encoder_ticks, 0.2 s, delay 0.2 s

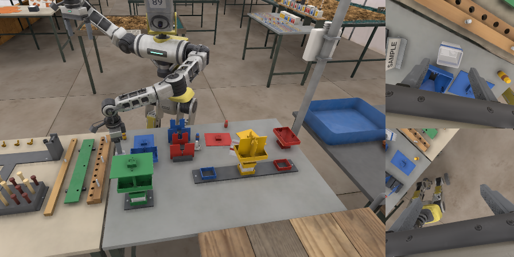R joints 167 56 -125 101 -46 115 -138, 301 -300 1317, 0 0 -100, 0 -100 0, 110. L joints 85 4 -99 53 92 -79 4, 548 22 929, 0 0 -100, -71 -71 0, 74. Torso joints 465. Base. Camera 1152 621 1651, -74 -29 -61, -38 92 3
3947,2687,629,3197,1529,3356,479,110,3018,2092,916,2647,3096,1148,2092,74,465,0,0,2048

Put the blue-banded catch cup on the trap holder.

3947,2686,629,3196,1528,3356,479,110,3001,2087,913,2635,3087,1160,2087,74,465,0,0,2048
